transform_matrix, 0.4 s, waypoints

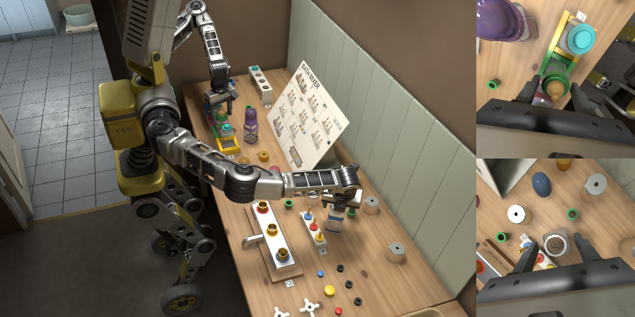R 529 -451 104, 19 29 -94, 84 -55 0, 70. L 298 109 118, 0 0 -100, -98 -21 0, 60. Base. Camera 24 -1117 1076, 19 70 -69, 96 -29 -3
right matrix: 0.517 0.836 0.185 0.529 0.785 -0.549 0.287 -0.451 0.342 -0.003 -0.940 0.104; gripper: 0.070
left matrix: 0.211 -0.978 -0.001 0.298 -0.978 -0.211 0.002 0.109 -0.002 0.000 -1.000 0.118; gripper: 0.060
base: 0.000 0.000 0.000

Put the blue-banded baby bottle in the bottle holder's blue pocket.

right matrix: 0.516 0.836 0.187 0.529 0.785 -0.549 0.287 -0.451 0.343 -0.001 -0.939 0.081; gripper: 0.045
left matrix: 0.227 -0.974 0.000 0.300 -0.974 -0.227 0.001 0.110 -0.001 0.000 -1.000 0.169
